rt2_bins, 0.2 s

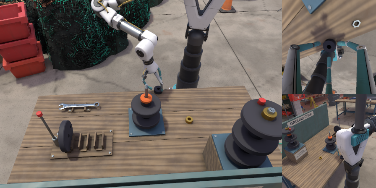R 321 -170 44, -10 27 -96, -65 -75 -14, 69, tips 0 -41 200, 35 21 200, -36 21 199. Base. Camera 1242 7 971, -65 -20 -73, -28 96 -1

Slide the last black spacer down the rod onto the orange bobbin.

0 128 128 119 128 128 128 154 128 128 128 128 128 128 128 128 128 128 128 128
